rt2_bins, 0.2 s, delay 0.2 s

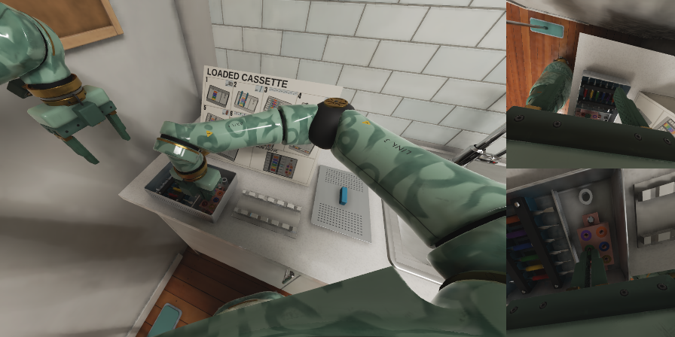R 416 58 42, 4 -3 -100, -56 -83 0, 5. L 509 253 190, 0 1 -100, 82 -57 -1, 78. Base. Head -13 50. Camera 139 -17 466, 63 -14 -77, -22 -97 0

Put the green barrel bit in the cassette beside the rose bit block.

0 128 128 128 128 128 128 209 128 128 128 128 128 128 73 128 128 128 128 128
